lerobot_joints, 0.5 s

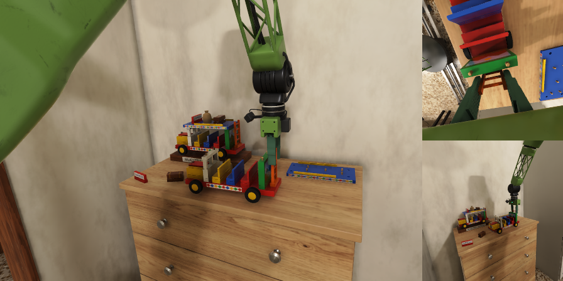R joints 2 43 104 0 33 -95, 857 -31 114, 0 0 -100, 100 6 0, 43. Torso joints 815. Base. Camera 148 -239 391, 83 49 -27, 49 -87 -8
{"j1.pos": 2.2, "j2.pos": 43.3, "j3.pos": 103.6, "j4.pos": -0.3, "j5.pos": 32.8, "j6.pos": -95.2, "grip.pos": 41, "t1.pos": 815.4, "forward.pos": 0.0, "left.pos": 0.0, "turn_left.pos": 0.0}

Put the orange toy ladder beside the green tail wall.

{"j1.pos": 2.2, "j2.pos": 43.4, "j3.pos": 103.6, "j4.pos": -0.3, "j5.pos": 32.8, "j6.pos": -95.2, "grip.pos": 51, "t1.pos": 815.6, "forward.pos": 0.0, "left.pos": 0.0, "turn_left.pos": 0.0}
